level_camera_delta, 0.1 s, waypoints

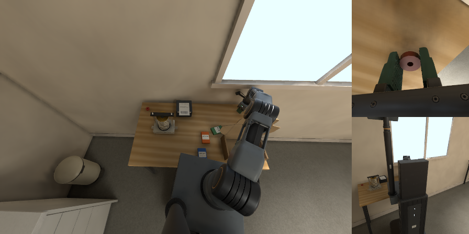R 507 746 534, 0 100 0, 82 0 57, 29. Base. Head 13 58. Camera 782, 0 85 53, 100 0 0

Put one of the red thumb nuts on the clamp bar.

R490479498500500500491 B500500500 E498500
